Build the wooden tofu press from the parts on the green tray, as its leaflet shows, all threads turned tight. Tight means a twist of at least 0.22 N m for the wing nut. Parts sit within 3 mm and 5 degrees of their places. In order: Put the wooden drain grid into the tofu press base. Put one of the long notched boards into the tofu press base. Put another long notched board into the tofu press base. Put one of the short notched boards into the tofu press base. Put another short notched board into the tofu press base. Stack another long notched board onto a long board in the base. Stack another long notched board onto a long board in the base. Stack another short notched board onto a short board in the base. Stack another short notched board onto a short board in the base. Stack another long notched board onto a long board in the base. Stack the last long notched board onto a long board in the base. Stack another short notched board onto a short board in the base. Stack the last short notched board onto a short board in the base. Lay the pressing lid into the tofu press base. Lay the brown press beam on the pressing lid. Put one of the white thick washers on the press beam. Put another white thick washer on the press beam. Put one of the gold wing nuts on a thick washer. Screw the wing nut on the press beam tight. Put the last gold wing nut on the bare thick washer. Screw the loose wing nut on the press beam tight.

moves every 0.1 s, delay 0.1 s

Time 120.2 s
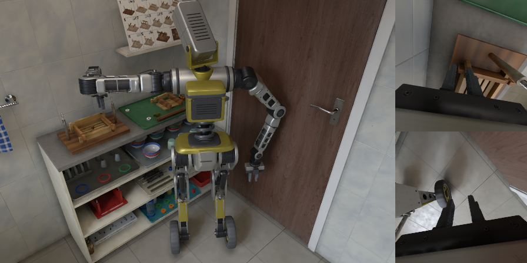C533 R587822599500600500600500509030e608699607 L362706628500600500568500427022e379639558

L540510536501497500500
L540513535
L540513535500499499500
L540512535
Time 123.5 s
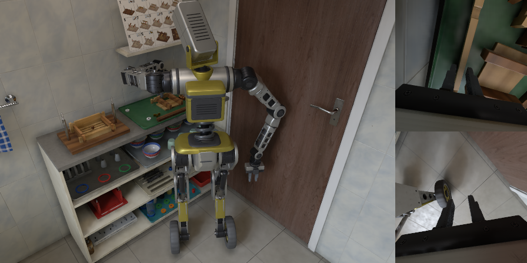C533 R587822599500600500600500509030e608699608 L438724701500600500572500431022e407662637

L500503500
hold
hold
hold
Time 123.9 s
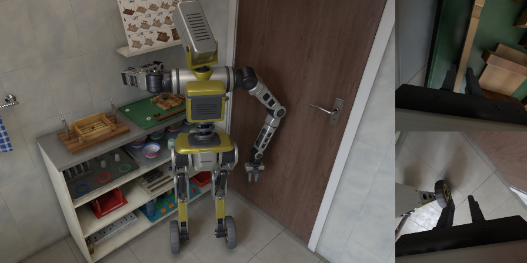C533 R587822599500600500600500509030e608699608 L439726701500600500572500431022e407662637

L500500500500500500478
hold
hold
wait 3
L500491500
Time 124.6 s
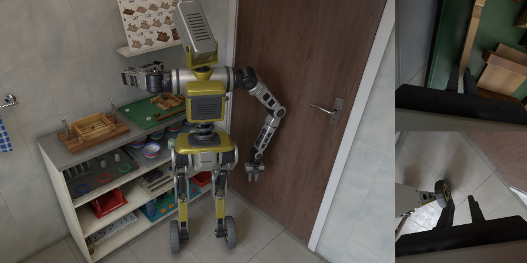C533 R587822599500600500600500509030e608699608 L439726701500600500572500431011e407662637

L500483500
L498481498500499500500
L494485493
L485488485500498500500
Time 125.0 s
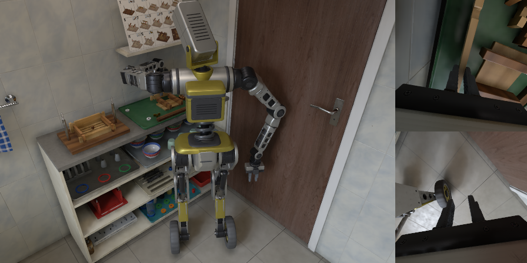C533 R587822599500600500600500509030e608699607 L438721701500600500573500431012e406660637

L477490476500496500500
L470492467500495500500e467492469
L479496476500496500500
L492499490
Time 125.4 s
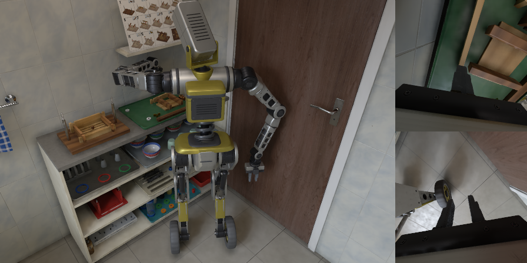C533 R587822599500600500600500509030e608699607 L429716691500600500576500435000e395658627

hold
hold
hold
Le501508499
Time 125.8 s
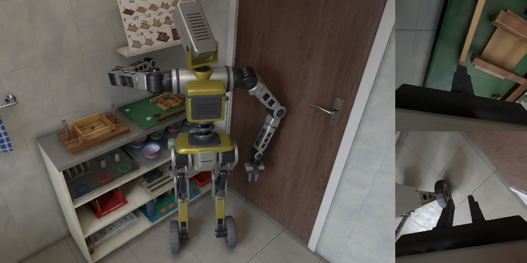C533 R587822599500600500600500509030e608699607 L427716688500600500577500436000e393657625

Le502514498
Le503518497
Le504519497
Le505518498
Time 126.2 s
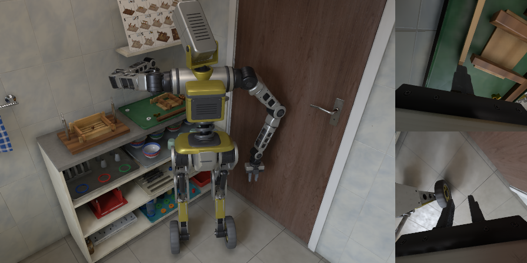C533 R587822599500600500600500509030e608699607 L427716688500600500577500436000e394662624

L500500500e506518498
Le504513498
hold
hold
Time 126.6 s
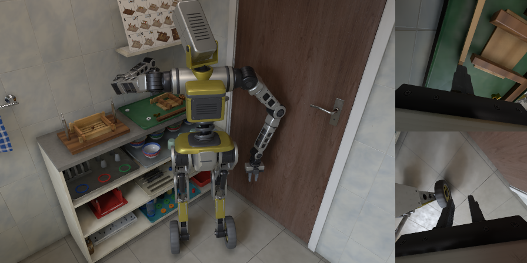C533 R587822599500600500600500509030e608699607 L427716688500600500577500436000e396669624

hold
L505499503500500500522
L509499506500501500500
L511500508
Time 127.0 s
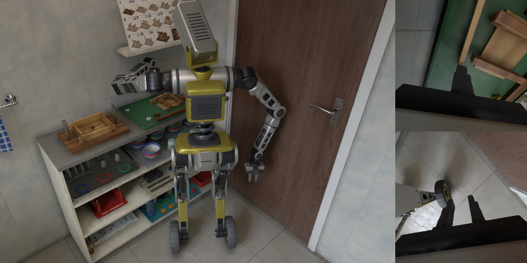C533 R587822599500600500600500509030e608699607 L428715689500600500577500436009e396669624

L511501508500501500500
L513499511500502500500
L514496516500503500500
L513496518
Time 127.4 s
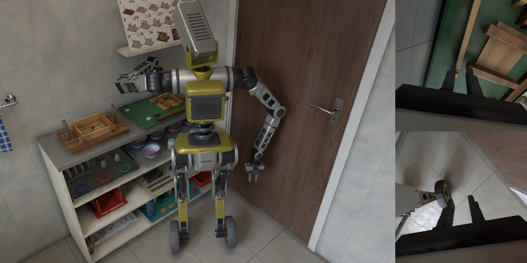C533 R587822599500600500600500509030e608699607 L432716692500600500576500435022e401670629

L511499516500502500500
L508503512
L504506507
L501505503
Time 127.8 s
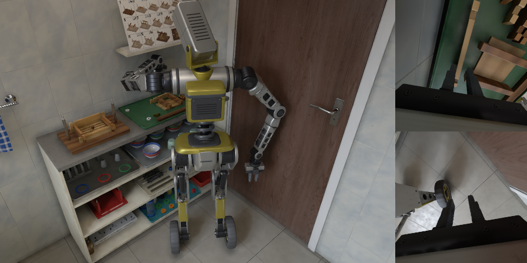C533 R587822599500600500600500509030e608699607 L438715699500600500574500432022e407669635

hold
hold
hold
L500504500500501500500
L500508499
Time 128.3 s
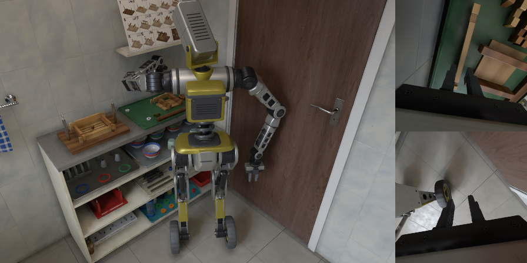C533 R587822599500600500600500509030e608699607 L438716700500600500574500432022e408669635

L500510499
L500510500
L500511500
L501511500
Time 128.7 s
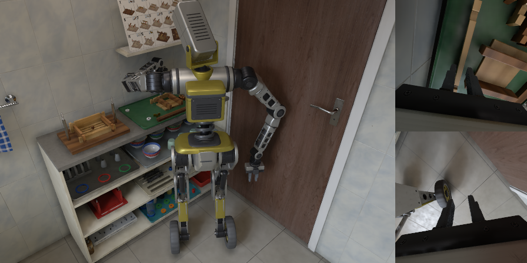C533 R587822599500600500600500509030e608699607 L438720700500600500573500432022e408671635

L501511500
L500510500
L499507500
L500504501
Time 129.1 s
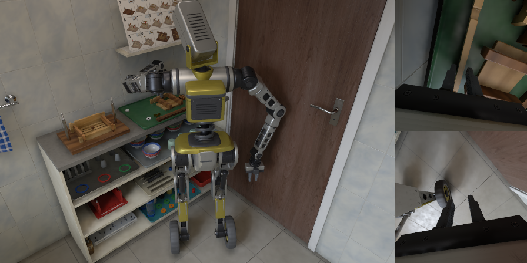C533 R587822599500600500600500509030e608699607 L438725700500600500573500432022e409673634

L500502501
L500501500
hold
hold
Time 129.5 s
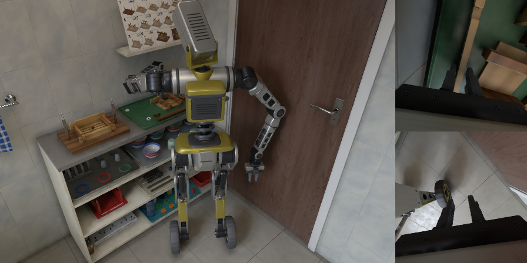C533 R587822599500600500600500509030e608699607 L438726700500600500573500432022e409673634

L500500500500500500478
hold
hold
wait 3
L500491500
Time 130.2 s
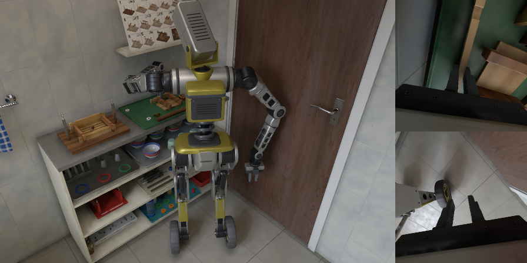C533 R587822599500600500600500509030e608699607 L438726700500600500573500432011e409673634

L500481500
L502474500501501500500
L505474499500503500500
L510479497500504500500
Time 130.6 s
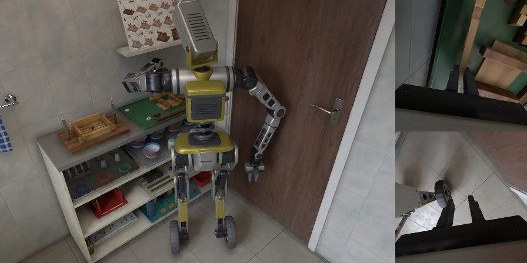C533 R587822599500600500600500509030e608699607 L438721700500600500573500432011e408671635

L517485494500504500500
L527491488500503500500
L535495482499503500500
L541498477e508505503
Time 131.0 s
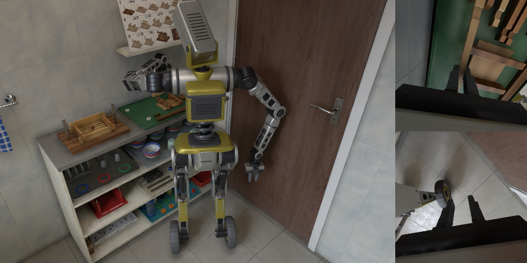C533 R587822599500600500600500509030e608699607 L446712697500600501569501427011e409669636

L543500475500500500500e510506504
L543500475500499500500e511502506
L540498477e511496508
L533495482e509491509
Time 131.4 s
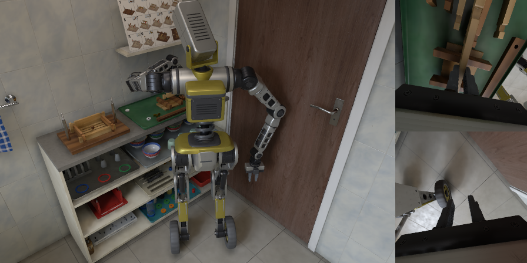C533 R587822599500600500600500509030e608699607 L462712688499600501568501427011e413671638

L525494487500501499500e507490508
L518495491500502499500e506493506
L512496493
L507499496
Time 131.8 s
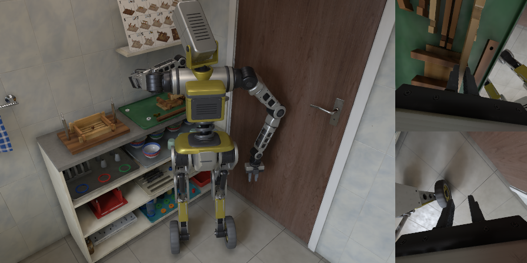C533 R587822599500600500600500509030e608699607 L475710681500600501568501426011e417668641

hold
hold
hold
L491497495
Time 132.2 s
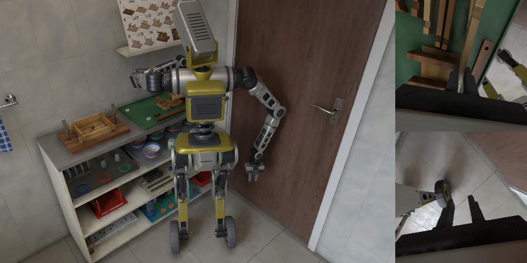C533 R587822599500600500600500509030e608699607 L478709680500600501567500426011e418668642

L482493489e480491492
L472490482e470485487
L465487477499499500500e465488480
L459485473e462491473
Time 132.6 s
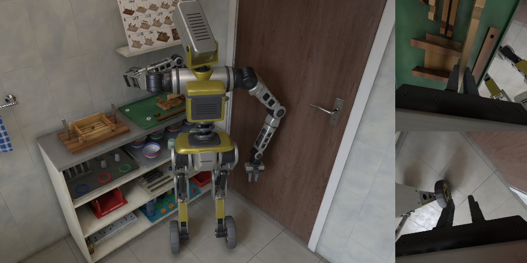C533 R587822599500600500600500509030e608699607 L468706674500600501567501426011e410664638

L456484471500498500500e461491467
L455484470500498501500e462489463
L455484470499498501500e465488460
L456485470499497500500e467485456
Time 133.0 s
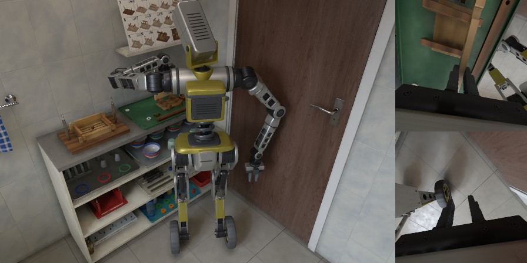C533 R587822599500600500600500509030e608699607 L452700663500600501569501428011e393660624

L455485470499497500500
L455484471500497500500
L454484471500497500500
L454485471499496500500
